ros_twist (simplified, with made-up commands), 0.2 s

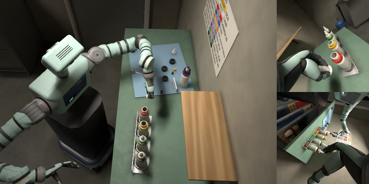R 406 -377 247, 84 9 -53, -10 99 0, 81, tips 13 -10 103, 18 89 104, 3 90 105. L 479 207 227, -1 0 -100, -77 64 1, 13, tips 12 -25 104, 20 -50 105, 5 -51 105. Base. Camera 791 -420 1306, -29 47 -83, 85 53 0

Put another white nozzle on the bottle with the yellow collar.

right_twist: {linear: {x: -0.001, y: -0.002, z: 0.000}, angular: {x: 0.00, y: 0.00, z: 0.00}}
right_gripper: {position: 0.081}
right_thumb: {thumb_x: 0.000, thumb_y: 0.000, thumb_z: 0.000}
right_index: {index_x: 0.000, index_y: 0.000, index_z: 0.000}
right_middle: {middle_x: 0.000, middle_y: 0.000, middle_z: 0.000}
left_twist: {linear: {x: 0.090, y: -0.219, z: 0.028}, angular: {x: 0.00, y: 0.04, z: 0.48}}
left_gripper: {position: 0.000}
left_thumb: {thumb_x: 0.000, thumb_y: 0.000, thumb_z: 0.000}
left_index: {index_x: 0.000, index_y: 0.000, index_z: 0.000}
left_middle: {middle_x: 0.000, middle_y: 0.000, middle_z: 0.000}
cmd_vel: {linear: {x: 0.000, y: 0.000}, angular: {z: 0.00}}
